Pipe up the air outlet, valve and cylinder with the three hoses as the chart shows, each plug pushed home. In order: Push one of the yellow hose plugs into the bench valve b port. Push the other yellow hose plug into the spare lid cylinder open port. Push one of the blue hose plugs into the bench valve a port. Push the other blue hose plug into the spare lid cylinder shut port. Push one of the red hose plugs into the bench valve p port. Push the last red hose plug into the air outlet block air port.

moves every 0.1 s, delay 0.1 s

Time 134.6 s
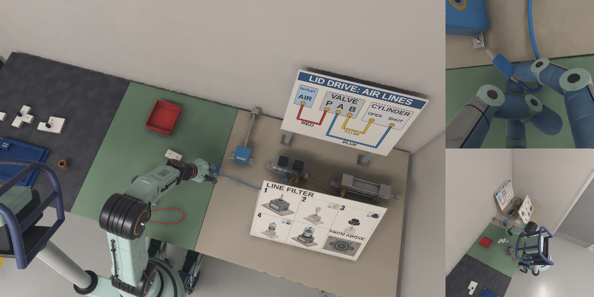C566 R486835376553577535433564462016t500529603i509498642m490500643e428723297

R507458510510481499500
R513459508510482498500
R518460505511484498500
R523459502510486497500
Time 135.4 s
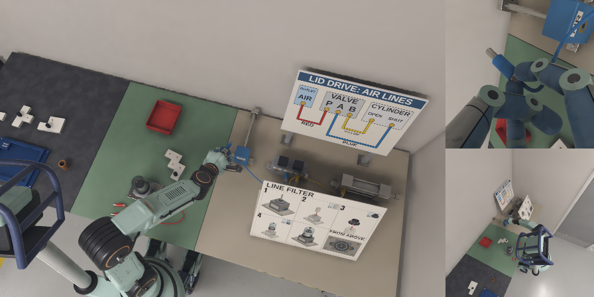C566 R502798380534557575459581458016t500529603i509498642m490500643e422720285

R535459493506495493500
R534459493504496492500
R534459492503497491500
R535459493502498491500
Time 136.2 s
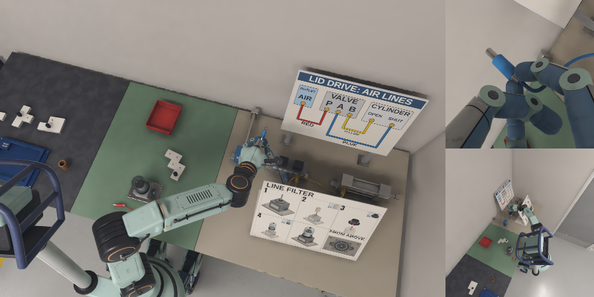C566 R532760374538543582486590459016t500529603i509498642m490500643e430722289

R526456498496500487500
R519459495495500487500
R513463492495499488500
R506472491496499492500
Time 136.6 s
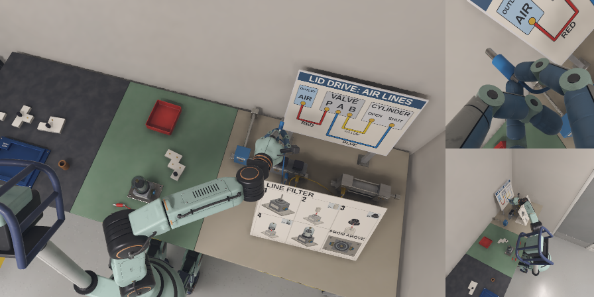C566 R541744373544541580501588453016t500529603i509498642m490500643e433722290

R503483492497499495500
R501492496
hold
R500500500
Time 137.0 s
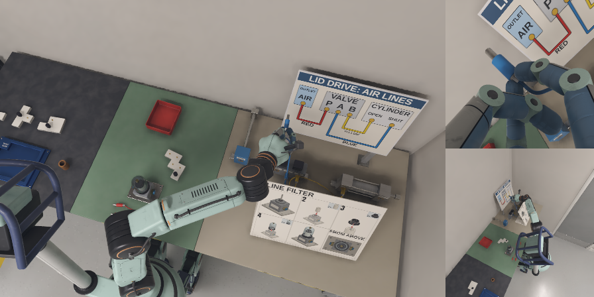C566 R543735369546541578510586449016t500529603i509498642m490500643e434722290

hold
hold
hold
hold
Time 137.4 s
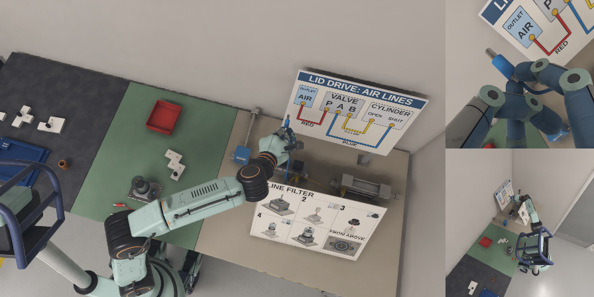C566 R543735369546541579510586450016t500529603i509498642m490500643e434722290

hold
B500498500
B500495500
B500491500
B500487500
B500484500
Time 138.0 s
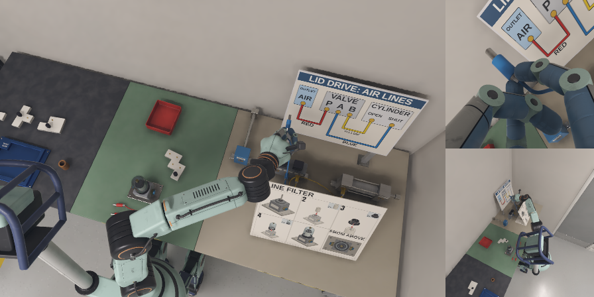C566 R546735369547541578510586449016t500529603i509498642m490500643e437722289

B500482500
B501479500
B501476500
B500473500
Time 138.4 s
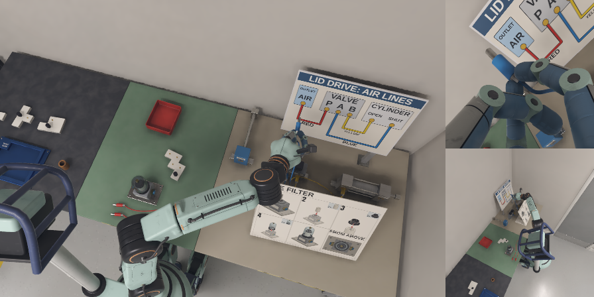C566 R554735366547541578510586450016t500529603i509498642m490500643e446722287

B500470500
B500468500
B501467500
B501465500
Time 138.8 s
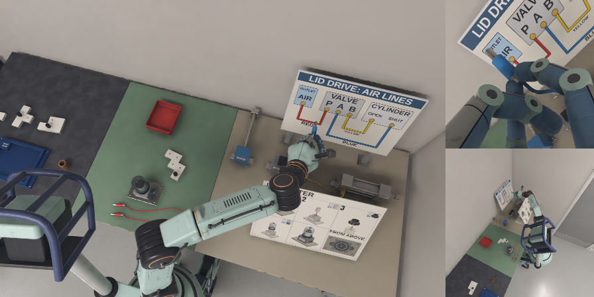C566 R567735362547541578510586450016t500529603i509498642m490500643e460722283

B501464500
B500463501
B500462501
B500462500
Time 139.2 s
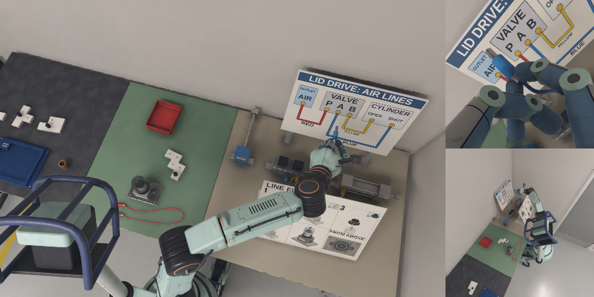C566 R581735359546541579510586450016t500529603i509498642m490500643e471722280

B501461500
B501462500
B501463500
B500464500
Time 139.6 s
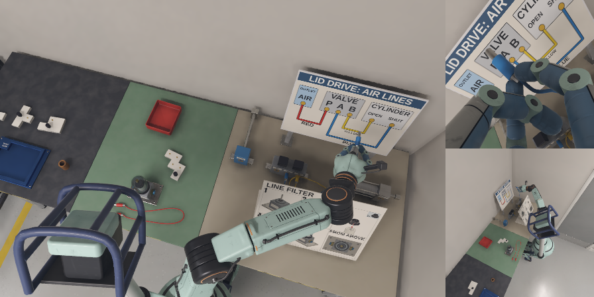C566 R599735354546541579510586450016t500529603i509498642m490500643e492722274

B500465500
B500467500
B501468500
B501470500
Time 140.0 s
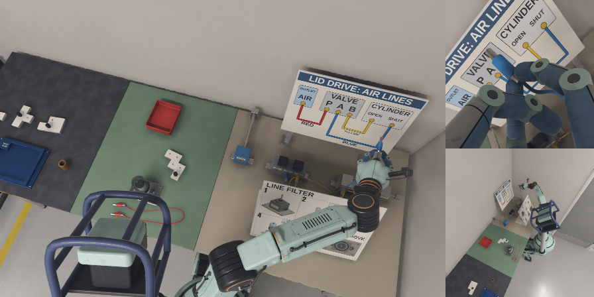C566 R614735349546541579510586450016t500529603i509498642m490500643e506722270

B500472500
B500475500
B500478500
B500481500
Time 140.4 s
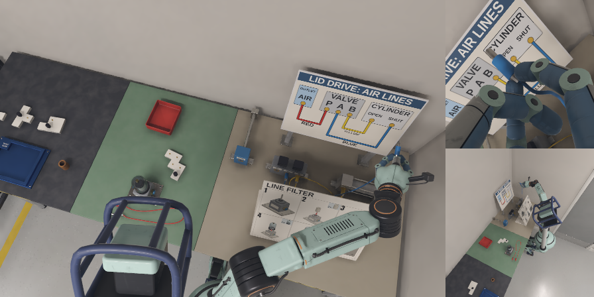C566 R625735346546541579510586450016t500529603i509498642m490500643e517722266

B500484500
B501487500
B501490500
B500494500
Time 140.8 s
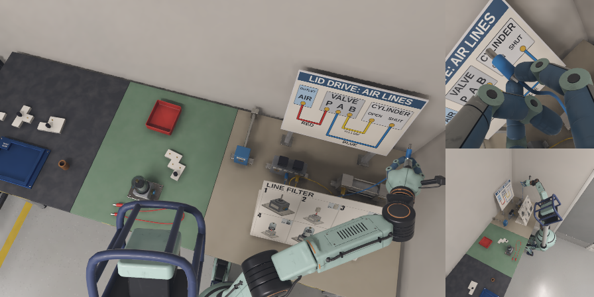C566 R631735344546541579510586450016t500529603i509498642m490500643e522722265

B500497500
hold
hold
hold
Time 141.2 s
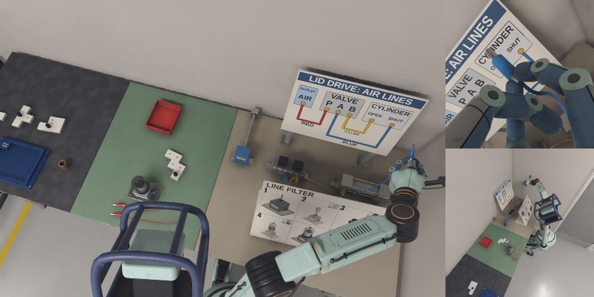C566 R633735344546541579510586450016t500529603i509498642m490500643e524722265

hold
hold
hold
hold
R505510498499500502500
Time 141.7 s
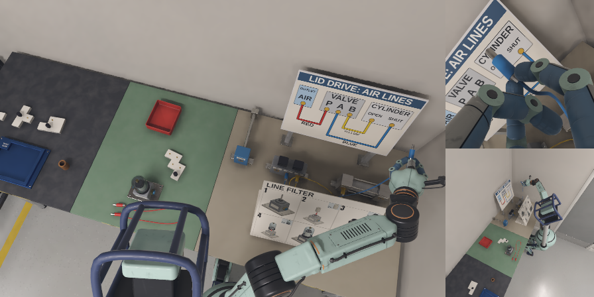C566 R633735344546541579510586450016t500529603i509498642m490500643e524722265

R510521496498500504500
R516531491497500507500
R519537485496499509500
R520541479494498508500
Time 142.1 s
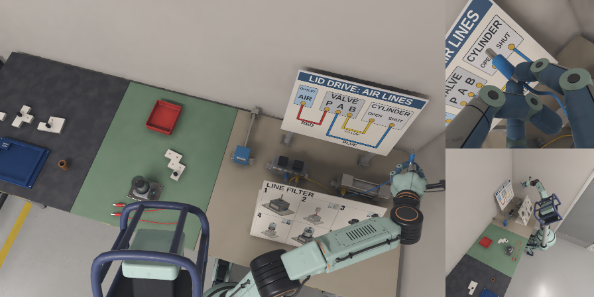C566 R637743342544546577505585447016t500529603i509498642m490500643e528723266

R520541476492498506500
R518540475491496503500
R517540475491495501500
R516542476490494500500
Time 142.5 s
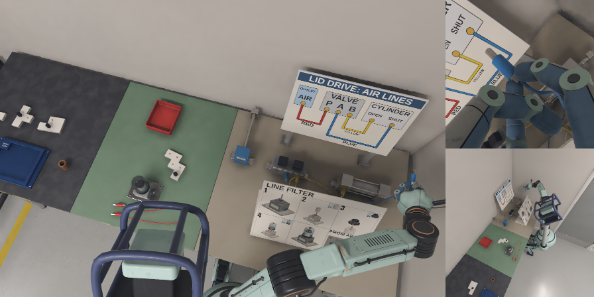C566 R645762332536558573500579438016t500529603i509498642m490500643e538726266

R514543479489494499500
R513546482489494500500
R511547486491494501500
R509549489492496503500
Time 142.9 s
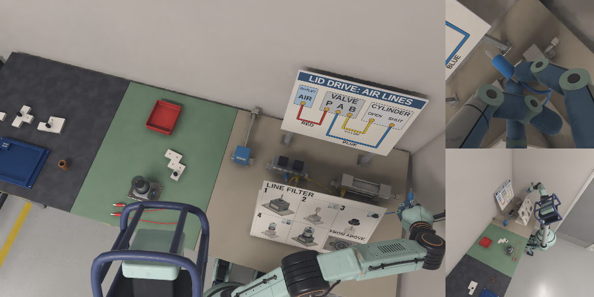C566 R652781322530568567506568427016t500529603i509498642m490500643e548730266

R506549493493498506500
R502550498495501509500
R500550502497504511500
R498549506499507513500
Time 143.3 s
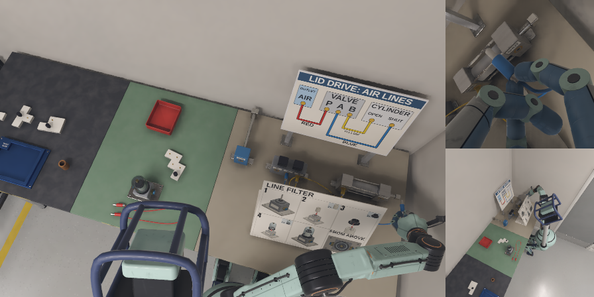C566 R654804319521577560503561421016t500529603i509498642m490500643e558736268

R496547509500509515500
R495541509501510515500
R495535508502510513500
R496525505501507509500
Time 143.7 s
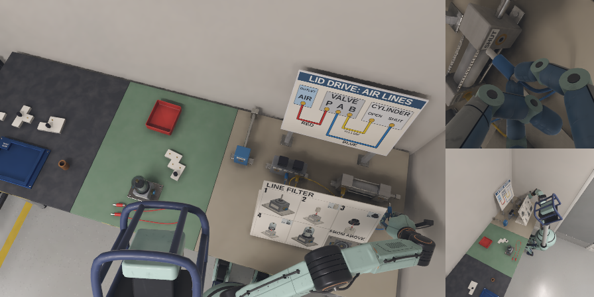C566 R653824322511580558480559422016t500529603i509498642m490500643e566743271

R497517503500504505500
R499508501
hold
hold
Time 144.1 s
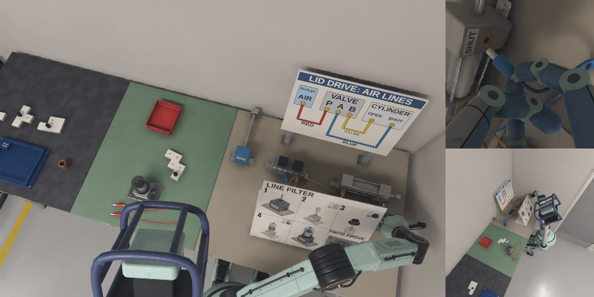C566 R651833324508581559469558424016t500529603i509498642m490500643e569746272

R499504504504501499500
R499509509507502498500
R499511510505502498500
R498511510502501499500
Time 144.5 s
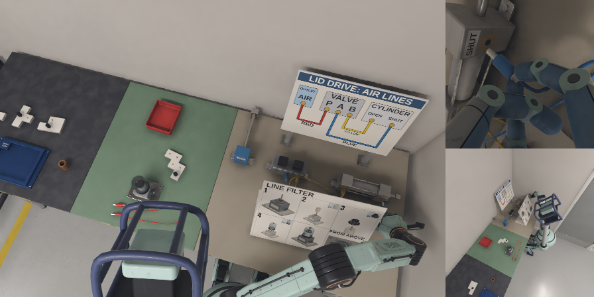C566 R651834326510577563469562428016t500529603i509498642m490500643e569746272

R498509508501501500500
R499507505
hold
hold
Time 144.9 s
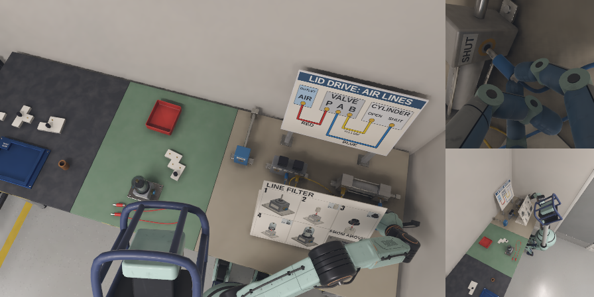C566 R651838329511576564468564430016t500529603i509498642m490500643e570748274

hold
hold
R501499501
R501499503
R501500505
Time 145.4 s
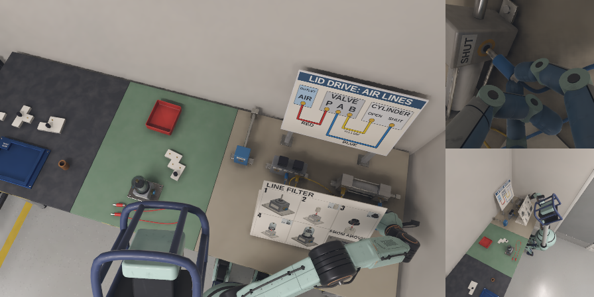C566 R651838329512576564468564430016t500529603i509498642m490500643e570748274

R501500505
R501500505
R501500503
hold
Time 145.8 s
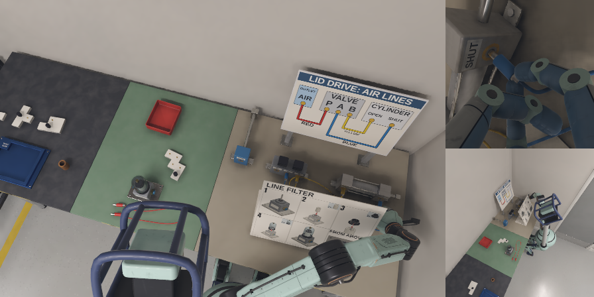C566 R651838331512576564468564430016t500529603i509499642m490500643e570749275

hold
hold
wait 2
R501499504
R502499506
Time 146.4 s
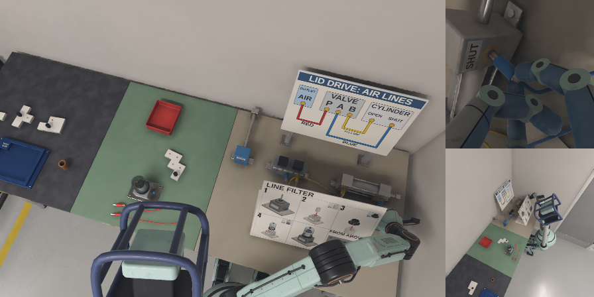C566 R651838331512576564468564430016t500529603i509499642m490501643e570749275

R502498509
R503498511
R503499512
R503498513
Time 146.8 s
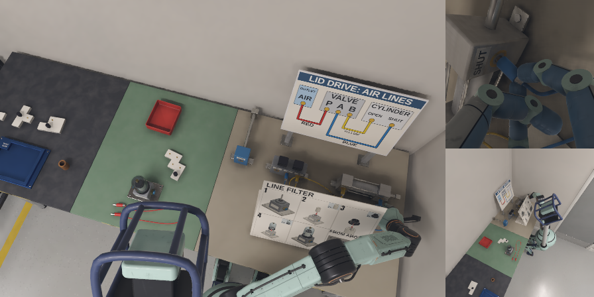C566 R652837334511576564468564430017t500529603i509503643m490505644e571750276

R504498514
R504499516t500499498
R504499515
R503499515
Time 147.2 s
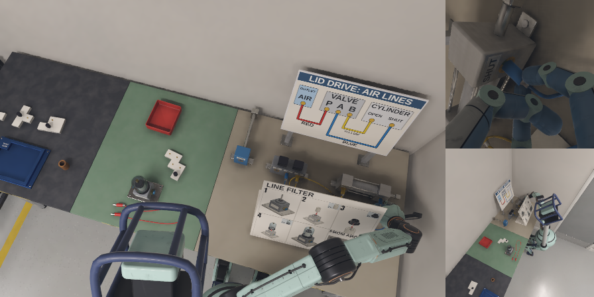C566 R653836336511576563468563429021t500528602i508508643m489510645e571751277

R503500515
hold
R501503508t500500501
R498505502
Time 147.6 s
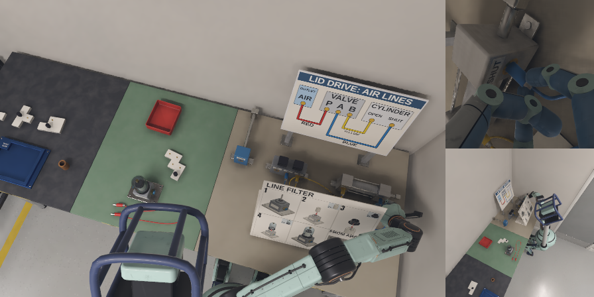C566 R654836337511577563468563429023t500528601i508511643m489513645e571751277

R497506497
R496506493
R497503495i483495491m517493490
Rt500500499i483499492m517497491
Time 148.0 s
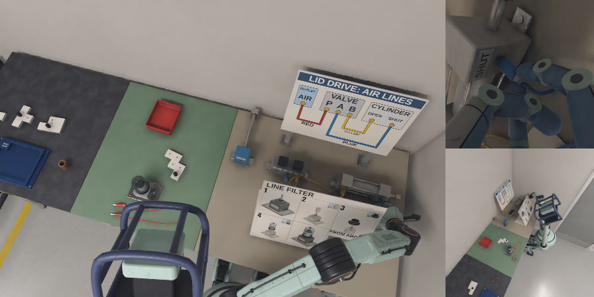C566 R652838334512576564468564430016t500528602i509499642m490502643e571750276

Rt500500498i483501492m517499491
Rt500500499
Ri502503500m499502498
Ri508505499m492505499
Rt500500501i508505499m492505499
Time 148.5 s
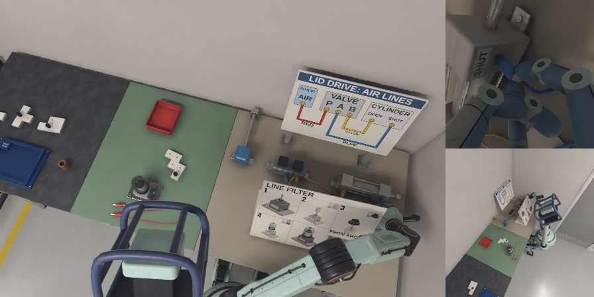C566 R652838334512576564468564430017t500528601i510500642m489503642e570750276

R500500499t500501502i508505499m491505499
Ri505505503m497503502
Rt500500501i500504504m501502504
Ri496502503m505500503
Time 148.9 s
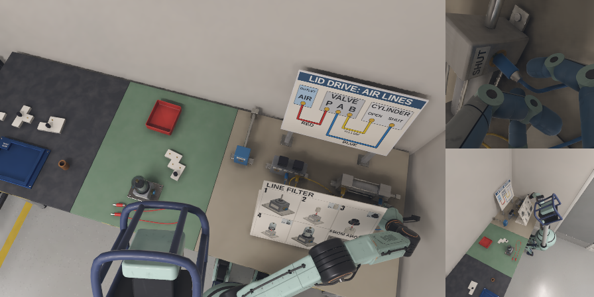C566 R652838334512576564468564430030t500529603i519507642m481508643e570749276

Rt500500499i496501503m504500503
Rt500500498
hold
hold
R500490498500501500500t500500501
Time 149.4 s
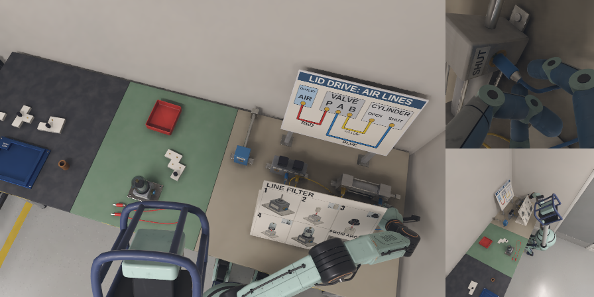C566 R652838334512576564468564430026t500528601i515508646m485509647e571749276

R501479496
R503467499500498500500t500500502
R506457505501495499500t500500501
R507447510501493498500
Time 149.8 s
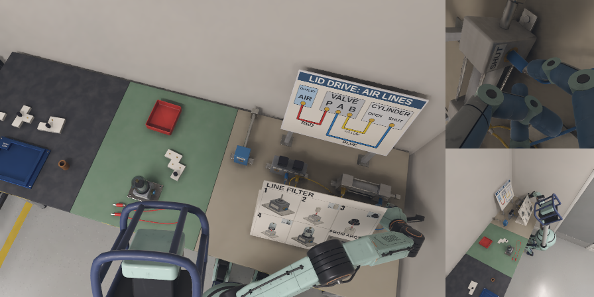C566 R653827333511576564469564430026t500529602i515508646m485509647e568746274

R505438513501492498500
R501436513503495496500
R496434512504498495500
R488435512505502494500
